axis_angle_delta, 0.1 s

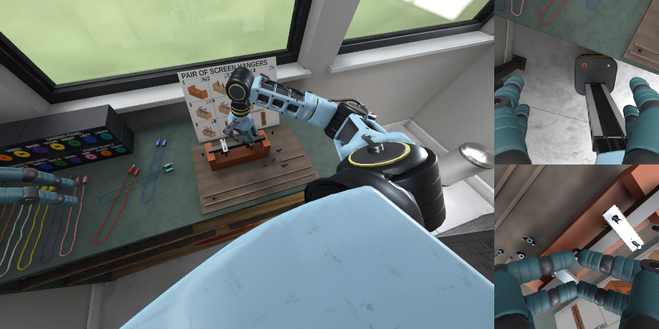R 452 -265 142, -1 2 -100, 88 47 1, 1, tips 19 -9 108, 19 9 109, -19 6 108, -19 -6 108. L 361 199 379, 0 0 -100, 0 -100 0, 112, tips 19 66 131, 19 -66 131, -19 -66 131, -19 66 131. Base. Head -36 58. Camera 109 -41 629, 42 -31 -85, -59 -81 0

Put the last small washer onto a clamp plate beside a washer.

right position: 2.7 4.2 0.0; rotation: 0.06 -0.04 -1.00 6.0; gripper: 0.0; thumb: 0.0 0.3 -0.1; index: 0.0 -0.6 -0.4; middle: 0.0 -0.4 -0.3; ring: 0.0 0.4 -0.3
left position: 0.0 0.0 0.0; rotation: -0.80 0.59 0.11 0.1
base: 0.0 0.0 0.0
